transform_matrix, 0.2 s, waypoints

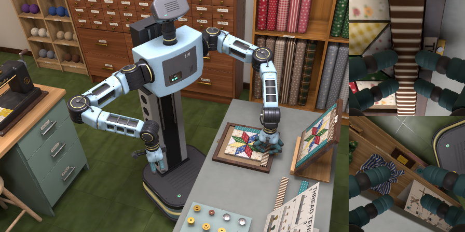R 351 -344 86, 0 0 -100, -93 37 0, 30, tips 19 -23 109, 19 23 109, -19 23 109, -19 -23 109. L 557 129 16, 0 0 -100, 86 51 0, 16, tips 19 16 109, 19 -16 109, -19 -16 109, -19 16 109. Base. Camera 1289 -823 1250, -64 41 -64, 60 79 -10
right matrix: -0.365 -0.931 -0.001 0.351 -0.931 0.365 0.002 -0.344 -0.001 0.002 -1.000 0.086; gripper: 0.030; thumb: 0.019 -0.023 0.109; index: 0.019 0.023 0.109; middle: -0.019 0.023 0.109; ring: -0.019 -0.023 0.109
left matrix: -0.507 0.862 -0.003 0.557 0.862 0.507 -0.002 0.129 -0.001 -0.003 -1.000 0.016; gripper: 0.016; thumb: 0.019 0.016 0.109; index: 0.019 -0.016 0.109; middle: -0.019 -0.016 0.109; ring: -0.019 0.016 0.109
base: 0.000 0.000 0.000

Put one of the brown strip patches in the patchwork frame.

right matrix: -0.368 -0.930 0.001 0.351 -0.930 0.368 0.000 -0.344 0.000 -0.001 -1.000 0.086; ring: -0.019 -0.024 0.109
left matrix: -0.508 0.862 -0.002 0.557 0.862 0.508 -0.003 0.130 -0.001 -0.004 -1.000 0.017; gripper: 0.001; thumb: 0.019 0.015 0.108; index: 0.019 -0.015 0.108; middle: -0.019 -0.015 0.109; ring: -0.019 0.015 0.108
